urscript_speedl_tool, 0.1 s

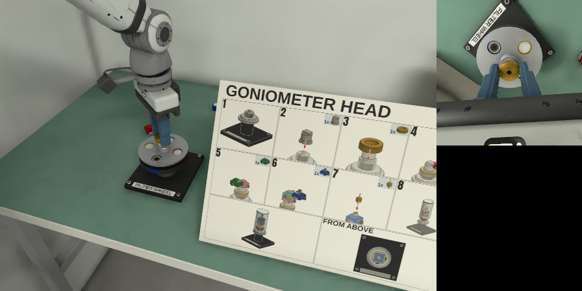R -120 415 541, 0 100 -1, -54 1 84, 29. Base. Camera 527, 0 63 77, 100 0 0

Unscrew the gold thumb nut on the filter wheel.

speedl(in_tool([0.001, 0.000, 0.000, -0.01, -0.05, -2.08]), a=5)
rq_move(253)
set_base([0.000, 0.000, 0.00])
